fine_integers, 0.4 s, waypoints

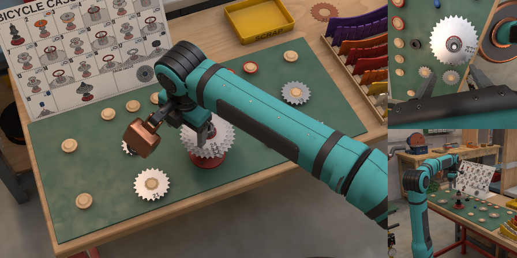R 466 297 155, 1 0 -100, -80 -60 0, 78. Camera -157 408 1143, 53 -11 -84, -24 -97 -2
46574,29660,15505,28084,-14055,134,7802

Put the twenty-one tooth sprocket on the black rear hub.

44378,35749,12545,25511,-18390,3,9400
